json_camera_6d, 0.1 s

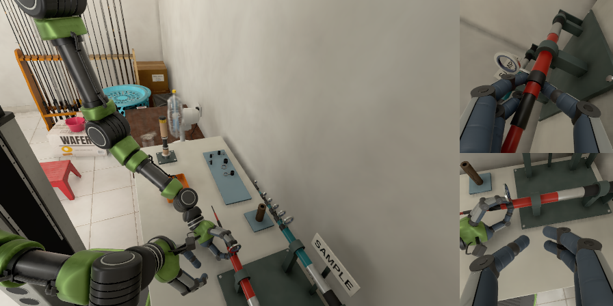R -79 288 555, 54 56 63, 29 58 -76, 19, tips 0 -18 145, 12 18 147, -12 18 147. L 8 305 703, 79 33 -51, -19 93 31, 8, tips 0 14 144, 12 -19 147, -12 -3 142. Base. Camera 747, 9 -79 -61
{"right": {"position": [-0.079, 0.288, 0.555], "rotation": [0.794, -0.588, -0.153, 0.286, 0.583, -0.761], "gripper": 0.019, "thumb": [0.000, -0.018, 0.145], "index": [0.012, 0.018, 0.147], "middle": [-0.012, 0.018, 0.147]}, "left": {"position": [0.008, 0.305, 0.703], "rotation": [-0.579, 0.148, -0.802, -0.191, 0.931, 0.310], "gripper": 0.008, "thumb": [0.000, 0.014, 0.144], "index": [0.012, -0.019, 0.147], "middle": [-0.012, -0.003, 0.142]}, "base": [0.000, 0.000, 0.000]}

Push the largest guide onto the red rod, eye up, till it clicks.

{"right": {"position": [-0.079, 0.288, 0.555], "rotation": [0.794, -0.589, -0.153, 0.286, 0.583, -0.760], "gripper": 0.018, "thumb": [0.000, -0.018, 0.145], "index": [0.012, 0.017, 0.147], "middle": [-0.012, 0.018, 0.146]}, "left": {"position": [0.006, 0.304, 0.703], "rotation": [-0.582, 0.150, -0.799, -0.190, 0.931, 0.313], "gripper": 0.000, "thumb": [0.000, 0.007, 0.141], "index": [0.012, -0.007, 0.144], "middle": [-0.012, -0.009, 0.144]}, "base": [0.000, 0.000, 0.000]}
